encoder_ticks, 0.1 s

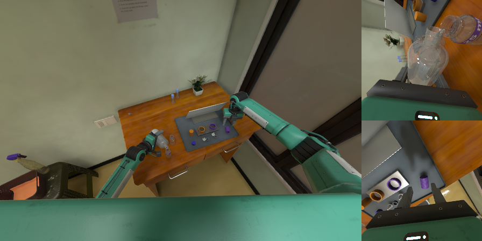R joints 46 37 -55 73 -123 86 32, 646 -324 77, -4 0 -100, -9 -100 0, 49. L joints -4 18 -23 103 26 -29 75, 564 117 69, 77 -46 -45, -36 27 -89, 60. Torso joints 725. Base. Head -1 52. Camera 130 -2 776, 62 -1 -79, -2 -100 0
2576,2467,1417,2879,653,3031,2414,49,2007,2254,1788,3217,2340,1719,2907,60,725,0,0,2048,2036,2637

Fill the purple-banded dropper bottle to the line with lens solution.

2576,2467,1417,2879,653,3031,2414,49,2005,2253,1788,3216,2331,1726,2901,55,725,0,0,2048,2035,2636
